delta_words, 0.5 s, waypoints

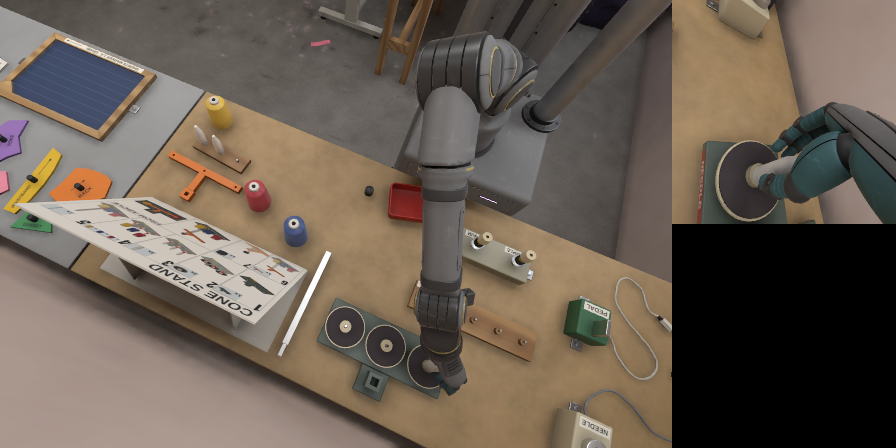R 230 686 -24, -2 100 2, 42 3 -91, 25, tips 12 21 104, 18 58 106, 4 58 105. Base. Camera 761, 5 93 36, 100 -5 0

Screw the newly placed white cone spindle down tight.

R left 7 up 5 near 2 tipnear 1 ccw 58 tipright 2 open 1t500500500i500501500m500500500
